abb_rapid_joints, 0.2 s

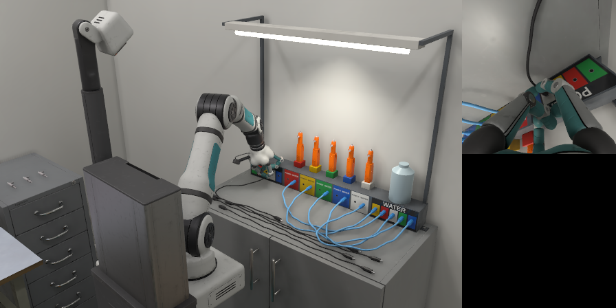R joints -27 37 84 -13 41 32, 691 287 48, 35 2 -94, 93 6 35, 39, tips 0 28 100, 6 -4 143, 16 22 108, -16 22 108, -7 -4 143. Torso joints 528. Base. Camera -586 -856 875, 63 67 -39, 72 -70 -3
MoveAbsJ [-27.4,36.7,84.1,-12.5,40.7,32.1], vmax, fine, tool0;
g_MoveTo 39.1;
Set_thumb [0.0,28.3,100.2];
Set_index [5.9,-3.9,142.8];
Set_middle [16.1,21.7,108.3];
Set_ring [-16.2,22.0,108.2];
Set_little [-7.0,-4.1,143.0];
Set_torso [528.4];
Set_base [0.0,0.0,0.0];

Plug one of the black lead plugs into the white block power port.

MoveAbsJ [-27.5,36.3,85.1,-14.9,38.0,34.1], vmax, fine, tool0;
g_MoveTo 38.9;
Set_thumb [0.0,28.1,99.7];
Set_index [-7.6,0.6,132.8];
Set_middle [16.2,21.7,108.8];
Set_little [4.8,-1.1,135.0];
Set_base [0.1,0.0,0.0];
